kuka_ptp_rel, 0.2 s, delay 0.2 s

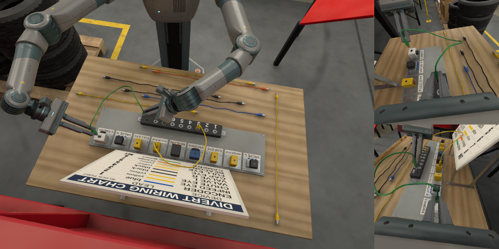R joints 92 43 -92 48 -45 79 -78, 786 -330 978, 14 70 -70, 98 -19 0, 11. L joints 88 14 -84 64 -58 66 -58, 702 -111 964, -14 -69 -71, -98 20 0, 11. Torso joints 632. Base. Camera 1111 37 1773, -40 3 -92, 3 100 2

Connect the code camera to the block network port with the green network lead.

R: PTP_REL {A1 0.00, A2 0.10, A3 0.00, A4 0.17, A5 -0.02, A6 -0.05, A7 0.05}
R: GRIP(0.2)
L: PTP_REL {A1 -0.03, A2 -0.02, A3 0.02, A4 -0.13, A5 0.01, A6 0.06, A7 -0.11}
L: GRIP(0.0)
